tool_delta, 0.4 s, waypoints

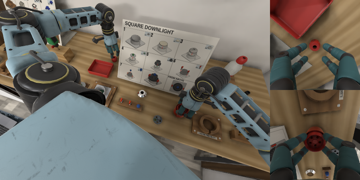R 221 490 183, 0 100 0, -40 0 -92, 35, tips 19 -25 130, 19 26 131, -19 24 131, -19 -24 131. L -136 488 543, 0 100 0, -47 0 88, 35, tips 18 26 131, 19 -26 131, -19 -26 131, -19 26 131. Base. Head 43 60. Camera 1313, 0 87 49, 100 0 0

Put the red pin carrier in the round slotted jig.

R555505462499501486485t500514496i500477492m500478492r500520493 L500500500500500500499t500500500i500501500m500500500r500500500 B500500500 E500500
